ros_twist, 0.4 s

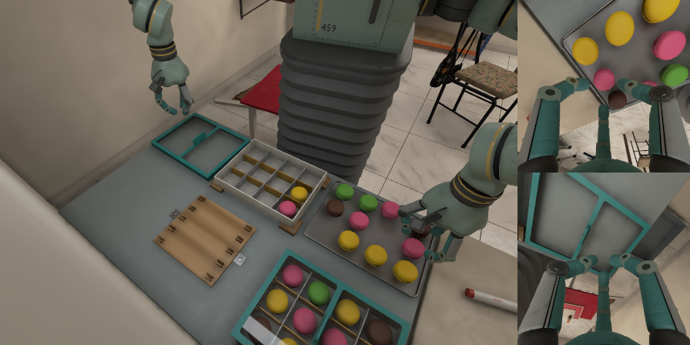R 318 -385 120, 0 0 -100, -23 -97 0, 21, tips 0 -19 147, 16 9 146, -16 9 147. L 448 275 68, 0 -1 -100, -20 -98 1, 48, tips 0 32 146, 28 -16 147, -27 -16 146. Base. Camera 801 77 553, -60 -28 -75, -40 92 -2

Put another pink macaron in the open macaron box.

right_twist: {linear: {x: 0.001, y: -0.001, z: -0.001}, angular: {x: 0.00, y: 0.00, z: 0.00}}
right_gripper: {position: 0.022}
right_thumb: {thumb_x: 0.000, thumb_y: 0.000, thumb_z: 0.000}
right_index: {index_x: 0.000, index_y: 0.000, index_z: 0.000}
right_middle: {middle_x: 0.000, middle_y: 0.000, middle_z: 0.000}
left_twist: {linear: {x: 0.000, y: -0.002, z: -0.019}, angular: {x: 0.00, y: 0.00, z: 0.00}}
left_gripper: {position: 0.048}
left_thumb: {thumb_x: 0.000, thumb_y: 0.000, thumb_z: 0.000}
left_index: {index_x: 0.000, index_y: 0.000, index_z: 0.000}
left_middle: {middle_x: 0.000, middle_y: 0.000, middle_z: 0.000}
cmd_vel: {linear: {x: 0.000, y: 0.000}, angular: {z: 0.000}}
